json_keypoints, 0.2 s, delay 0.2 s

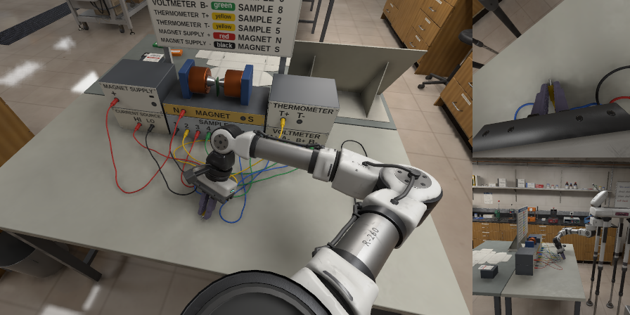R 532 165 15, -45 20 -87, 42 91 -1, 12. Base. Head 12 49. Camera 246 16 597, 65 14 -75, 21 -98 0
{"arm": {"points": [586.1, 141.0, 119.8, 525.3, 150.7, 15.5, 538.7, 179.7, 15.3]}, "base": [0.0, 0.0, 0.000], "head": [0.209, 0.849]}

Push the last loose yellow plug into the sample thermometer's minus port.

{"arm": {"points": [586.2, 140.7, 117.7, 523.3, 146.1, 13.5, 540.9, 184.1, 13.3]}, "head": [0.211, 0.847]}
